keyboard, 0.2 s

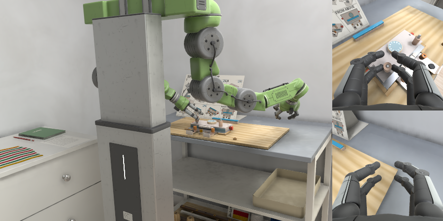R 586 385 1593, 7 64 77, 100 0 -10, 31, tips 18 -24 147, 18 23 147, -18 23 146, -18 -23 147. L 157 394 1702, 76 64 12, 16 0 -99, 15, tips 19 16 147, 18 -15 146, -18 -16 146, -18 16 146. Base. Camera 485, -1 21 98, 100 5 0

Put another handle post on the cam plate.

R> x1 L> f7
